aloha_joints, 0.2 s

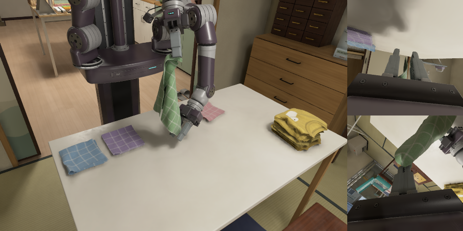R joints -37 10 6 99 143 -52 -172, 467 -10 1172, 52 -19 -83, -61 60 -52, 2. L joints -3 50 28 94 105 50 -170, 473 3 844, 25 -76 -60, 95 31 0, 26. Torso joints 717. Base. Camera 1063 -414 1420, -69 47 -56, 54 84 4
[-0.048, 0.871, 0.484, 1.644, 1.826, 0.881, -2.966, 0.28, -0.652, 0.168, 0.105, 1.728, 2.504, -0.902, -3.000, 0.02, 0.717, 0.000, 0.000, 0.000]

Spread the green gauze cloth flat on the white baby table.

[-0.040, 0.875, 0.485, 1.641, 1.820, 0.883, -2.968, 0.28, -0.652, 0.168, 0.105, 1.728, 2.503, -0.902, -3.000, 0.00, 0.717, 0.000, 0.000, 0.000]
